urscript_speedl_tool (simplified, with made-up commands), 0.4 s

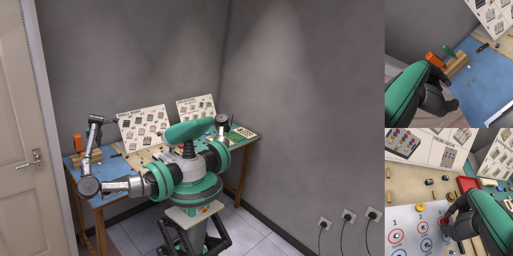R -76 1009 1609, -2 100 0, -1 0 100, 5, tips 15 32 125, 16 60 126, 7 44 67, -10 41 60, -22 41 54. L -465 774 1247, 0 100 0, 49 0 -87, 18, tips 15 -24 125, 15 -70 125, 7 -43 74, -10 -40 66, -21 -39 60. Base. Camera 1065, 4 45 89, 100 -8 0

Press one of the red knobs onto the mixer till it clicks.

right: speedl(in_tool([0.000, 0.000, 0.000, 0.00, 0.00, 0.00]), a=5)
right: rq_move(238)
right: set_thumb([-0.001, -0.018, 0.004])
right: set_index([-0.003, 0.019, 0.005])
right: set_middle([0.000, 0.000, 0.000])
right: set_ring([0.000, -0.003, 0.003])
right: set_little([0.000, 0.000, 0.000])
left: speedl(in_tool([0.044, -0.015, 0.038, 0.00, 0.00, -0.41]), a=5)
left: rq_move(223)
left: set_thumb([0.000, -0.007, -0.001])
left: set_index([0.000, -0.001, 0.000])
left: set_middle([0.000, 0.000, 0.002])
left: set_ring([0.000, 0.003, 0.001])
left: set_little([-0.001, 0.003, 0.000])
set_base([0.000, 0.000, 0.000])
